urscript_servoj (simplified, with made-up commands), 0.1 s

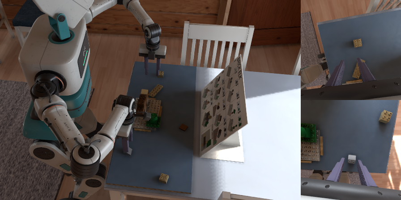R joints 87 58 -100 132 -99 82 -94, 325 -211 69, 0 0 -100, -18 -98 0, 45. L joints 92 54 -101 113 -92 81 -38, 419 235 85, 0 0 -100, 99 -11 0, 45. Torso joints 302. Base. Camera 438 -1028 1224, -1 68 -73, 100 3 1
right: servoj([1.5243, 1.0099, -1.7520, 2.3071, -1.7352, 1.4245, -1.6454])
right: rq_move(164)
left: servoj([1.6079, 0.9356, -1.7587, 1.9647, -1.6090, 1.4172, -0.6562])
left: rq_move(164)
set_torso([0.302])
set_base([0.000, 0.000, 0.0000])

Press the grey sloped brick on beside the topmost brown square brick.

right: servoj([1.4979, 1.0149, -1.7694, 2.3005, -1.7720, 1.4038, -1.6767])
set_base([0.000, 0.000, -0.0002])
